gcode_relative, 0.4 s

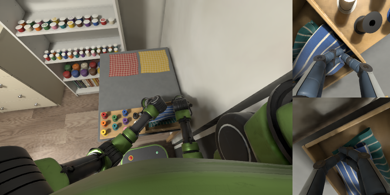R 388 -285 30, 0 -6 -100, -92 39 -2, 0, tips 0 4 141, 12 2 144, -12 0 143. L 403 -79 46, 0 0 -100, 77 64 1, 0, tips 0 6 145, 12 -4 147, -12 -4 147. Base. Camera 93 -13 907, 43 -8 -90, -18 -98 0

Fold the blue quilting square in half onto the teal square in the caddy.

T2 G91 G1 X0.0 Y0.0 Z0.0 A0.0 B0.0 C0.0 S21.2
T2 M100 (thumb) 0.0 35.4 14.4
T2 M100 (index) 0.0 -34.4 10.2
T2 M100 (middle) 0.0 -31.4 9.8
